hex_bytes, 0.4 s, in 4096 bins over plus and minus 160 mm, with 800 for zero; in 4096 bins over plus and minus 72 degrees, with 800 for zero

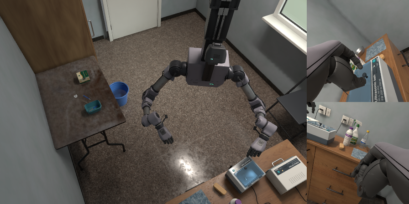R 136 1564 776, 41 89 -21, 37 -37 -85, 0, tips 21 44 80, 20 46 124, 5 43 75, -11 40 66, -27 38 60. L 651 1508 646, -20 90 -39, 66 42 63, 10, tips 15 -29 125, 22 -63 125, 5 -44 74, -11 -40 66, -27 -38 60. Base. Camera 2505, 0 81 58, 100 0 0

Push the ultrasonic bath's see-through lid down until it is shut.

800800800800800800FFF80080080080080080080080080080080080080080080092F87371D8608367F4E50800800800800800800800800800800800800800800800800800800
